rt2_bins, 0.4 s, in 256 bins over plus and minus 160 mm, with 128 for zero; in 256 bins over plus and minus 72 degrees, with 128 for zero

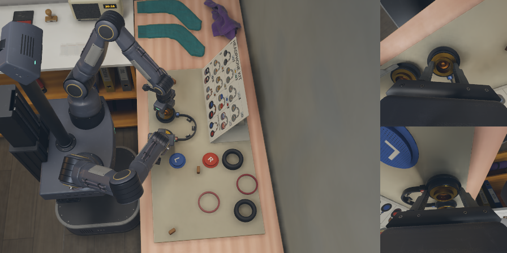R 401 -9 44, 7 49 -87, -99 14 -1, 76. L 417 119 55, -1 0 -100, 56 83 0, 47. Base. Camera 441 -787 1706, 4 44 -90, 100 -8 1

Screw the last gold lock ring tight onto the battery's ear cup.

0 128 128 128 128 128 128 97 128 128 128 128 128 85 151 128 128 128
